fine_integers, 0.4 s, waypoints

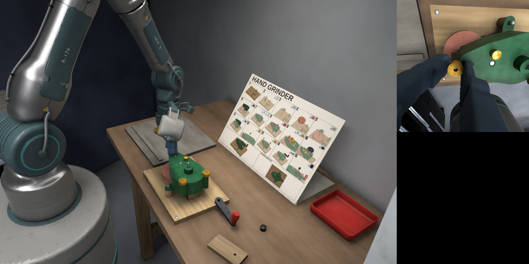R 445 -46 113, -8 -11 -99, -62 -77 14, 23. Base. Camera -213 -674 759, 66 52 -54, 62 -78 1
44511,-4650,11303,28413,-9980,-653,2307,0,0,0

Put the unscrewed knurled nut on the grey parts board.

45202,-4945,11586,29964,-102,93,1030,9,-20,4
